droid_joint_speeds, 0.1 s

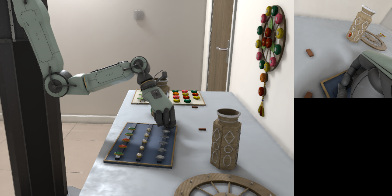R joints -56 9 100 -28 -83 62, 452 403 14, 1 17 -98, 99 -11 -1, 2, tips 22 40 129, 24 70 131, 8 52 83, -13 49 74. Torso joints 644. Camera 1261 -188 431, -82 50 -29, 52 85 1

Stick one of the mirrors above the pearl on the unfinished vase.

[0.00, 0.00, 0.00, 0.00, 0.00, 0.00, 1.00, 0.000, 0.000, 0.000, 0.000, 0.000, 0.000, 0.000, 0.000, 0.000, 0.000, 0.000, 0.000, 0.000]
